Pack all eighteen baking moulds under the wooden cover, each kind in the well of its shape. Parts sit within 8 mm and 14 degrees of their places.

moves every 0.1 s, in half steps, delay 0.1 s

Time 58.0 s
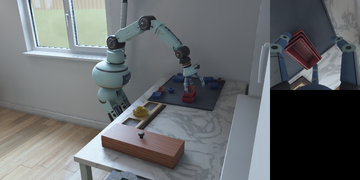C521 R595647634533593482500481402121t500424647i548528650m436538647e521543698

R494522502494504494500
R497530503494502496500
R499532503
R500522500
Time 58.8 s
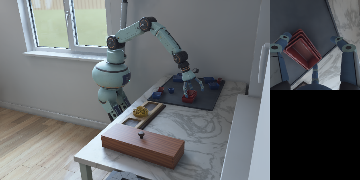C521 R594655634535591478497477403121t500424647i548528650m436538647e522545697

R500494500t500503501m503496501
Rt500499500i501501500m499500500
R498496501t500497499i503502500m497501500
Rt500495500i505503501m496502501
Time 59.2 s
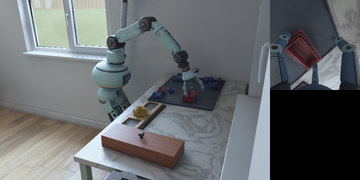C521 R594654634535591478497477403122t500424647i548528650m435538647e522545697

R498500501t500492499i516509499m496503500
R501492502t500496500i517510498m497501500
R500482500i514508496
R500478500t500501501i508504497
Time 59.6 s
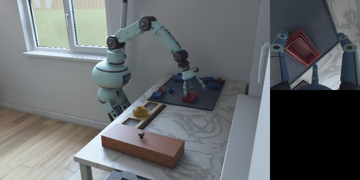C521 R594652634535591478497478403142t500416646i565537650m429541647e522544698

R498478501t500501500i504502498
R500486500t500501500
Ri502501499
hold
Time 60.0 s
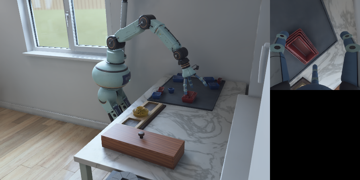C521 R594649634535591478497478403142t500418646i570540647m429541647e521541698

hold
R508500510499494503500t500506500i495497500m505497500
R521498522498486507500t500513500i489494500m510494500
R540498539497474514500t500512500i490494500m509495500
R554498555494462519500t500509499i491495499m509495499
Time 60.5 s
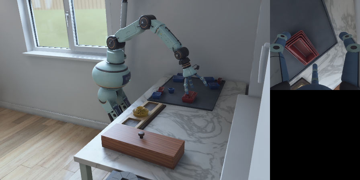C521 R596649636534592479503477403134t500425647i565537647m435538647e522542699

R566498570489452523500t500506500i491495500m509495500
R575498579486446526500t500505500i496498500m508495500
R578496580484444525500t500505500i496498500m504498500
R577498583480444522500t500501500i498499500m501500500
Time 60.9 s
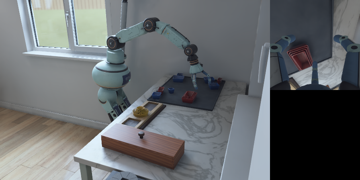C521 R610648650524595483539474412110t500435647i554531647m446531647e531548706

R577498583477444519500t500500501i492495500m506497500
R577498583476444517500t500501500i499499500m501499500
R576498581475446513500t500503500i496498500m503498500
R574498582472444510500i502501500m498501500
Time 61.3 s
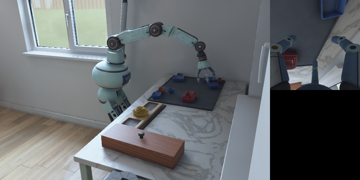C521 R627648668518596477576472442102t500437647i549528647m450529647e541558717

R575498584470444506500t500502500i502501500
R575498584469444503500
R574498582470444500500
R573498580471444496500
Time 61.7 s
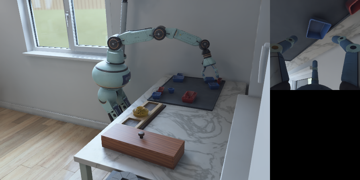C521 R644647685524590465594469486102t500440647i551529647m449530647e547566729

R576500581471442491500
R573502580473444489500
R567510574474450488500
R557516563481456488500
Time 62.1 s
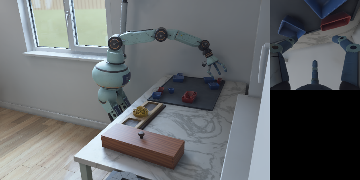C521 R660647702544581461589467532103t500441647i551529647m448530647e550571739

R538522540488470490500
R519520519495486493500
R506514506499494496500
R503504501
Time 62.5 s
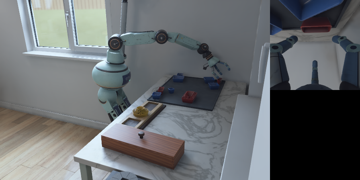C521 R669651712557574465577467555103t500441647i551529647m448530647e552576743

hold
hold
R498514501498500501500
R497526503
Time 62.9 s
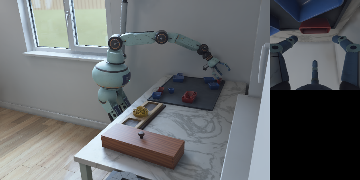C521 R670652712558573465576466556103t500441647i551529647m448530647e552576743

R497532503497500499500
R498528501
R500520500
hold
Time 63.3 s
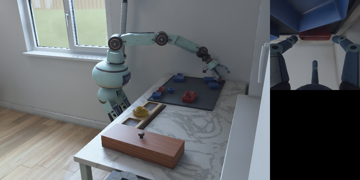C521 R669658712558573464576467556103t500441647i551529647m448530647e552579743

hold
hold
R498502501501498502500t500512500i490494500m509495500
R498504501
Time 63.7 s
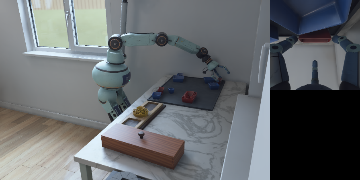C521 R669658712558573464576467556103t500441647i551529647m448530647e552580743

R498502501501498502500t500510500i490495500m509495500
Rt500497500i498498500m500500499
R500500500t500501499i493493499m504498499
Rt500507499i488489498m509495499
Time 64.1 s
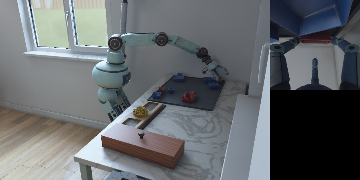C521 R669659713558574465575468557087t500448647i545528647m457525647e552580743

Rt500510499i488490498m511494499
R500498500t500516499i485488498m512493498
R500488500t500517498i486487498m509495498
R500476500i487485498
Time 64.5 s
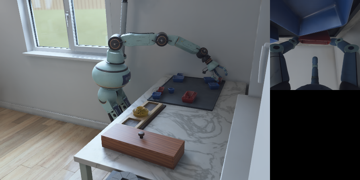C521 R669659713558574465575468557077t500447647i541527646m467519645e552580743

R497458499t500514499i487482498
R493446498500504500500
R479448495500514500500t500511499i489482498m499500501
R460460489500526500500i490482498m498501501
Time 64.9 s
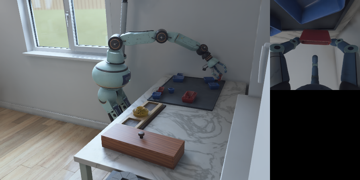C521 R668651712558573464576468556072t500449647i541529647m473516644e551573743

R436474481500542500500
R417484477500556500500t500513499i489482497m501500500
R410492475500560500500i487482497
R408498474500562500500i487481496m502499499
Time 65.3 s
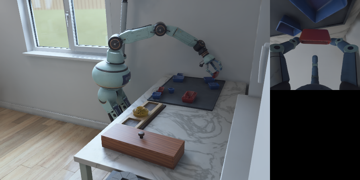C521 R655644708545573449589467532074t500448647i542527647m471517645e549559745

R407500472498564501500
R404502471498564501500i488481497
R405502472500564500500t500514498
R407502472500564500500
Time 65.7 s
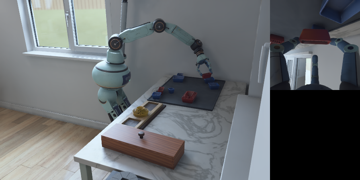C521 R634644702519573434594467490073t500448647i542527647m473516644e547553747

R406502470501564502500
R408502469501564502500
R406502468500564500500
R406502468500564500500
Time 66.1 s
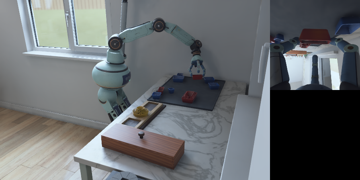C521 R613644696488573432579466449073t500448646i543526647m473516644e546552744

R406502468501564502500
R406502468501564502500
R408502467501564502500
R405502466500564500500
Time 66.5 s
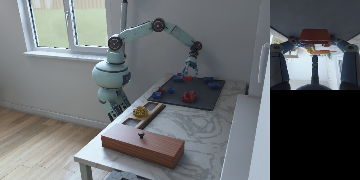C521 R592644690459572444548465420073t500448646i543526647m473516644e545551737

R405502466500564500500
R405502466501562502500
R405502466501562502500
R407500465500562500500
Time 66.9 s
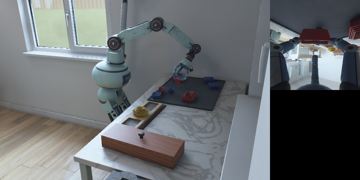C521 R571644684438572469506465407073t500448646i543526647m473516644e541549726

R405502466500564500500
R405504466500562500500
R415506469502556499500
R424508472500548500500
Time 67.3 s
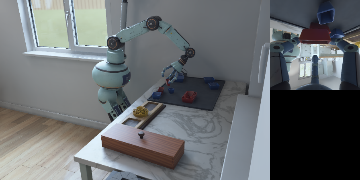C521 R550644678431572499464464414073t500448646i543526647m473516644e533545713

R451512482500532500500
R473512491500518500500t499514499i489482497
R490508497
R497504499500502500500
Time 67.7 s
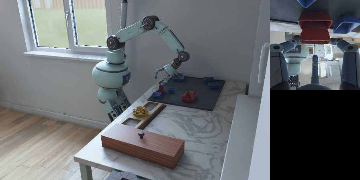C521 R538646675433572517443464426073t500448646i543526647m473516644e528544705

hold
hold
R502514499502496499500
R506530498504494499500
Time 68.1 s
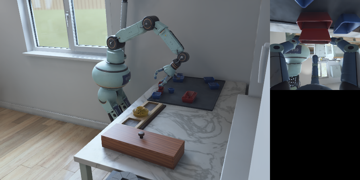C521 R538647675433572518442464427073t500448646i544526647m473516644e527544704

R504536499504496499500
R502532499
R500520500
hold
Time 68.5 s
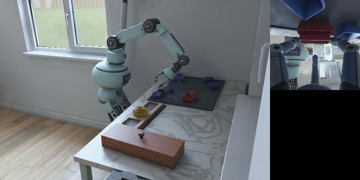C521 R538654674433572518444466424073t500448646i544526647m473516644e529549703

hold
hold
R500496500t500507500i493492499
R500492500t500499500i500500501
R500492500t500498500i502501500m498501500
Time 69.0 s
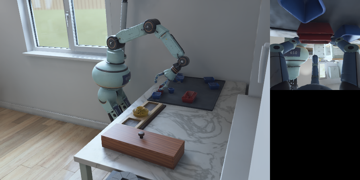C521 R539654674433572517444466424074t500448646i544526647m473516644e529549703

Rt500496500i503501500m496502500
Rt500490500i509504500m485509502
R500498500t500488500i511506499m478512502
R500488500501498497500t500495500i505503500m481511502
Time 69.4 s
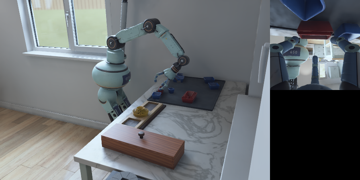C521 R539653674433572517444466424085t500442647i548528647m468519645e529549703

R501478502502496493500t500503500i500500499
R504476505502492482500i498498500m495503500
R505480507504484469500
R505490509506476457500
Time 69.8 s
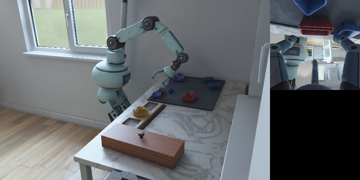C521 R539650675438577516444471422105t500439647i553531647m449529647e527543705

R506504511505472449500
R509512512503468444500
R509516514499466445500
R509520512497468450500
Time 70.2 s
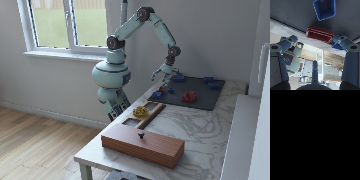C521 R541650677466594508455492411104t500440647i552530647m448530647e518526710

R506522511495472457500
R504522505495480468500
R503520501498488482500
R503512501
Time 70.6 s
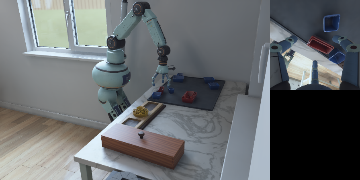C521 R544655679496600501473499404104t500440647i552530647m448530647e511519712

R502504499499500498500
hold
hold
R496502501500502500500t500506500i495498500m505497500
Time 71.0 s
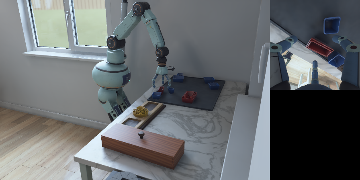C521 R544657679499600500474500403104t500440647i552530647m448530647e511519711

R494504500t500512500i490494500m510494500
R496504499500502500500i490494500m510494500
Rt500507500i490494500m510494500
Rt500504500i490494500m510494500
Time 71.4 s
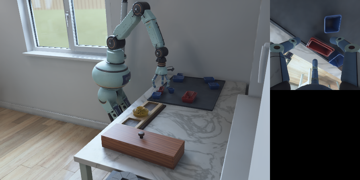C521 R543657679499600500473500404085t500450647i544525647m456525647e511519711

Rt500506500i490495500m509495500
Rt500510500i495498500m504497500
Rt500505500i496498500m503498500
Rt500505500
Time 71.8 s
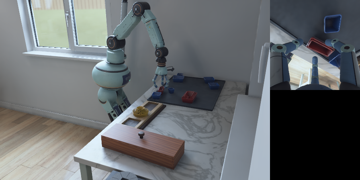C521 R543657679499600500473500404064t500458647i534520647m466519647e511520711

Rt500503499i495497499m505497499
Rt500501500i499499500m501500500
Rt500501500i501500500
R500506500
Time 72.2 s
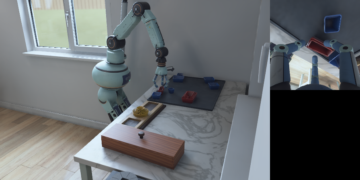C521 R543657679499600500473500404056t500462646i530518646m469518646e511520711

R500512500
R502518499
R500520500
R500512500
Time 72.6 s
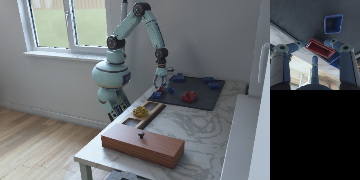C521 R543660679499600500473500404058t500463646i532518647m468518647e512521710

hold
R500500500
hold
Rt500506500i495497500m505497500
R500502500t500512500i489494500m510494500
